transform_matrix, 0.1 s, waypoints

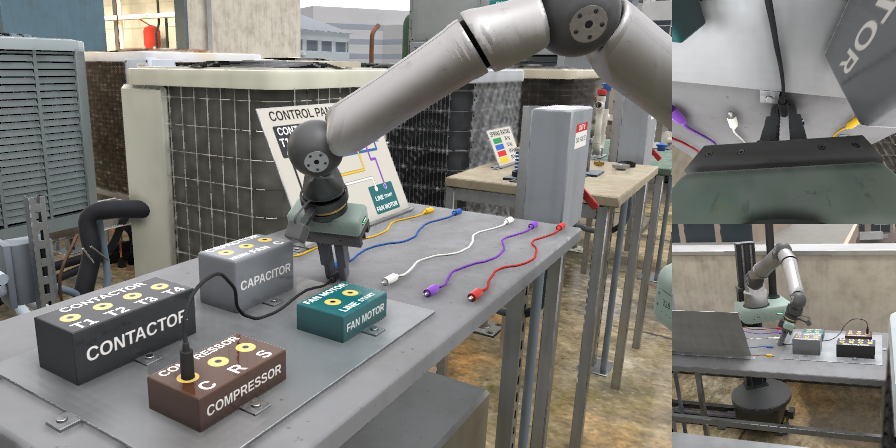R 640 -71 16, -14 -38 -91, 94 -35 1, 12. Base. Camera 641 851 328, 0 -97 -25, -100 0 1
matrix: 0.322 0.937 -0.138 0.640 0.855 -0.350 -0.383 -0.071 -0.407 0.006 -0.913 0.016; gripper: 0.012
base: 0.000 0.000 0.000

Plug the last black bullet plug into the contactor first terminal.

matrix: 0.322 0.936 -0.139 0.636 0.855 -0.351 -0.382 -0.069 -0.407 0.005 -0.914 0.020; gripper: 0.000
